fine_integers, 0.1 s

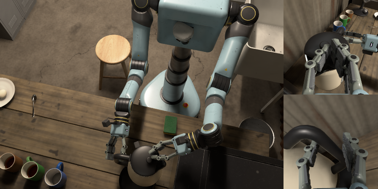R 766 -182 1061, 98 10 -18, 0 -86 -51, 48. L 737 -33 1166, 43 -82 -37, -88 -47 1, 2. Camera 952 -24 2104, -43 -11 -90, -24 97 0
76571,-18247,106094,-20890,4676,-16958,4791,73704,-3284,116646,18941,-11280,12777,227

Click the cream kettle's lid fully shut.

76819,-18626,106089,-20468,5195,-16695,4191,72720,-1683,119766,19920,-11105,12538,3859
